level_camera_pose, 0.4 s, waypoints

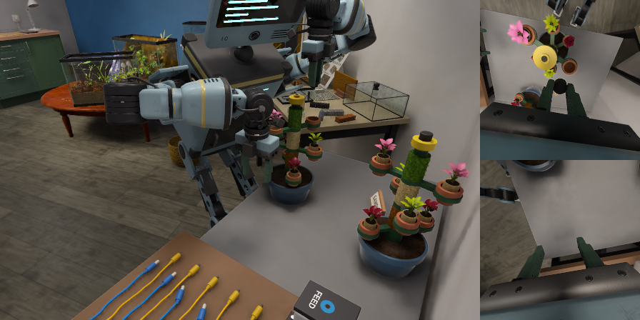R 40 450 694, 1 100 0, 81 -1 -59, 62. L 226 245 902, 1 100 1, 64 -1 77, 24. Base. Camera 1373, -1 50 86, 100 2 0
R510612424501600500581499441062 L557561475501600501564499577024 B500500500

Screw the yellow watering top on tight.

L552561472501600501564499577012
